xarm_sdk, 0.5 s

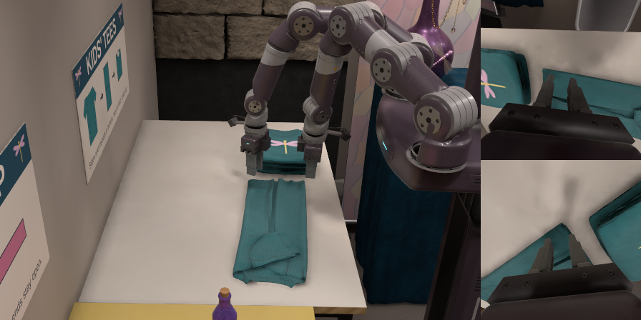R 478 -209 61, -1 0 -100, -44 -90 1, 32. L 309 -153 96, 0 -21 -98, 9 97 -21, 29. Base. Camera 435 1358 967, 5 -87 -49, -100 -6 2
right.set_servo_cartesian([478.1, -208.8, 61.1, 179.7, 0.5, -25.8])
right.set_gripper_position(290)
left.set_servo_cartesian([309.2, -153.1, 96.5, -167.7, 0.9, 175.0])
left.set_gripper_position(262)
base.move(0.0, 0.0, 0.0)

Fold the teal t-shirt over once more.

right.set_servo_cartesian([481.5, -205.5, 58.8, 179.7, 0.5, -25.1])
left.set_servo_cartesian([308.8, -154.0, 95.9, -167.7, 0.9, 175.0])
